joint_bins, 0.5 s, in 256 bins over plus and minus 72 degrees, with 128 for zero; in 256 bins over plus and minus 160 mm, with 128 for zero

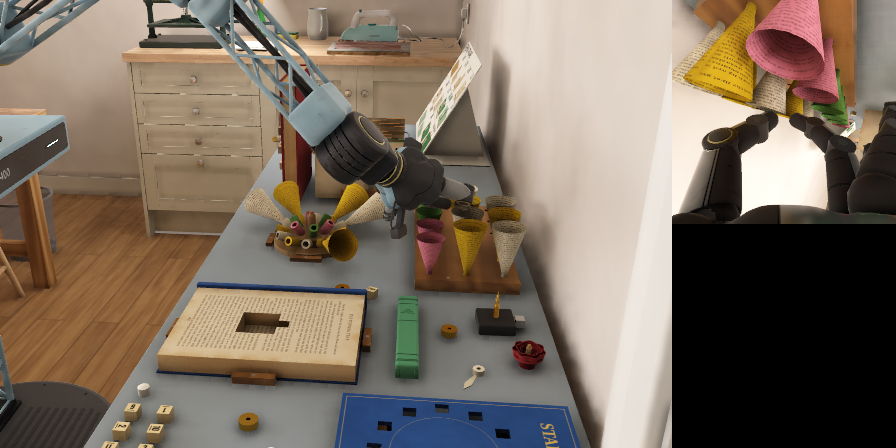R joints 17 54 -1 81 85 49 130, 982 -78 947, 62 59 -52, -76 60 -23, 14, tips 0 -20 175, 30 124 157, 0 18 178, -30 125 157. Torso joints 488. Base. Camera 831 -1224 1379, -4 92 -38, 100 4 0

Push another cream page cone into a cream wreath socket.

128 130 128 127 128 128 127 1 128 135 129 128 128 128 128 121 129 128 128 128 128 128 128 128
